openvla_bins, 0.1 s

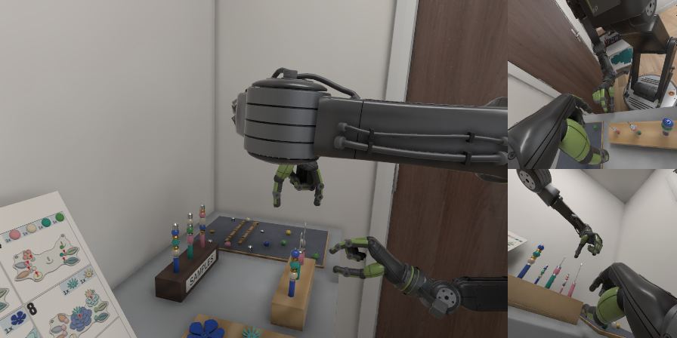R 189 206 708, -95 18 25, -18 -98 2, 15, tips 15 26 125, 15 68 125, 7 43 74, -10 40 66, -22 39 60. L 95 69 679, -3 98 20, -98 1 -19, 51, tips 15 -1 124, 15 -92 126, 6 -43 74, -10 -40 66, -22 -39 59. Base. Camera 404, 3 -98 -21

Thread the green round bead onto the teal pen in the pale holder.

128 128 128 128 128 128 39 128 128 128 128 128 128 128 128 128 128 128 128 128 128 128 127 134 144 128 117 126 93 128 125 128 128 130 128 128 128 128 128 128 128 128 128 128 128 128 128
